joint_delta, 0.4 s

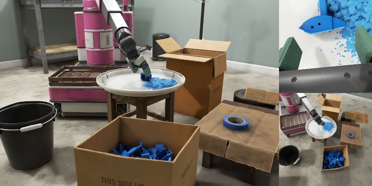R joints -22 65 163 163 28 -79 -121, 604 361 396, -35 36 -87, 73 69 0, 94. Camera 1946 409 733, -94 -4 -33, -4 100 -1

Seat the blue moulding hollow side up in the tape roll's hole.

R490478500500514540529500
